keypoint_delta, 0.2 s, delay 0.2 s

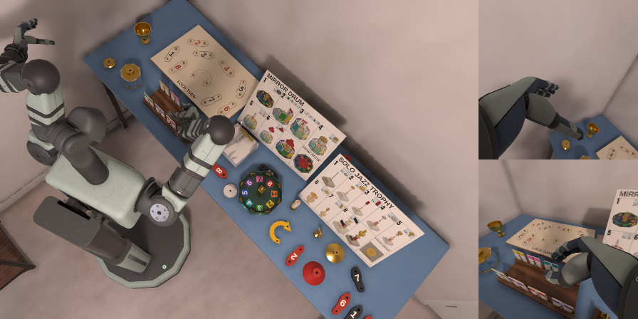R -114 1384 696, -57 68 47, 71 11 70, 24, tips 13 21 104, 20 57 105, 5 58 105, -9 34 56. L -564 1098 822, 64 46 61, 66 8 -75, 81, tips 13 10 103, 18 -89 104, 3 -89 105, -11 -90 102. Base. Camera 1586, 8 94 33, 100 -9 0

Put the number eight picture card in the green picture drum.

R454568503533536483540528490t500500501i500501500m500500500r500499500 L499501500499499501499499501 B500500500
